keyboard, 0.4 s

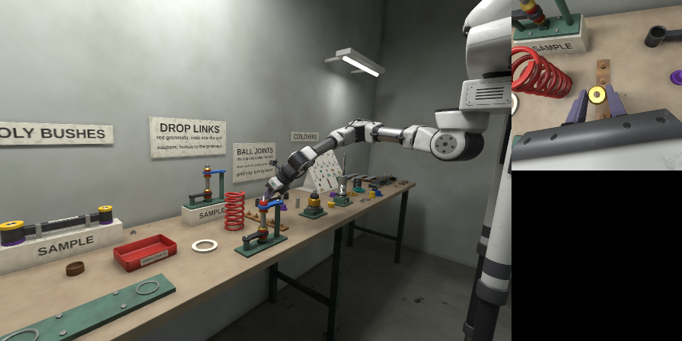R 46 272 981, -53 77 36, 56 0 83, 33. Base. Camera 1119, 0 15 99, 100 -2 0

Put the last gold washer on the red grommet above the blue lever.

> a6 r81 s35 q3 x10
